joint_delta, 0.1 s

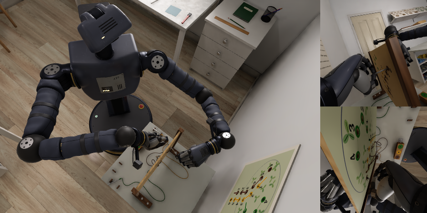R joints 100 16 -88 101 -77 53 -4, 451 177 982, 2 98 -22, 0 -22 -98, 7, tips 18 31 106, 18 63 108, 6 44 74, -10 40 66, -22 39 59. L joints 45 48 -22 87 132 -74 -44, 527 197 978, -8 -76 -64, -31 63 -71, 0, tips 18 -37 106, 20 -51 108, 7 -44 68, -10 -41 60, -22 -41 55. Torso joints 549. Base. Camera 645 14 1791, -40 20 -89, 28 96 9

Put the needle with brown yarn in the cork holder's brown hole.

R501500500501500500501501t500500500i500500500m500500500r500500500l500499499 L487501503528510498512501t500497499i501503498m500500500r500500500l500500500 B500500500
